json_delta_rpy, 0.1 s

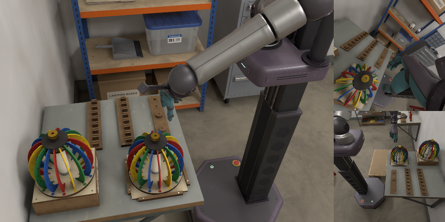R 436 181 305, 0 -1 -100, -1 -100 1, 50, tips 15 14 125, 24 79 125, 6 79 125, -10 40 66, -21 39 60. Base. Camera 593 923 991, -15 -72 -67, -98 19 1

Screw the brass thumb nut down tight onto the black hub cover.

{"done": true}
